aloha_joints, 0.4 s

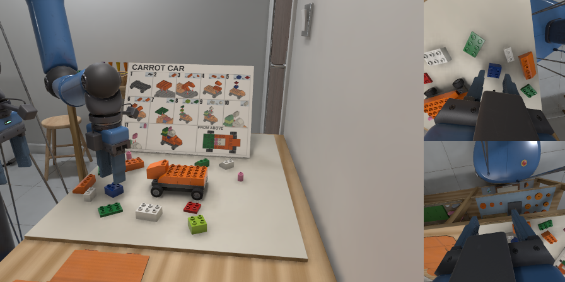R joints -42 -35 140 -3 -101 -147, 199 -122 95, 8 1 -100, -15 99 0, 74. L joints -39 7 99 0 -106 -76, 385 -32 61, 0 0 -100, -90 43 1, 42. Torso joints 704. Base. Camera 743 -614 396, -18 92 -36, 98 20 1
[-0.682, 0.117, 1.732, 0.001, -1.854, -1.333, 0.45, -0.731, -0.617, 2.450, -0.045, -1.768, -2.571, 0.79, 0.704, 0.000, 0.000, 0.000]

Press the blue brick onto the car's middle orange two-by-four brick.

[-0.682, 0.105, 1.704, 0.002, -1.806, -1.334, 0.45, -0.731, -0.616, 2.449, -0.045, -1.769, -2.571, 0.79, 0.704, 0.000, 0.000, 0.000]
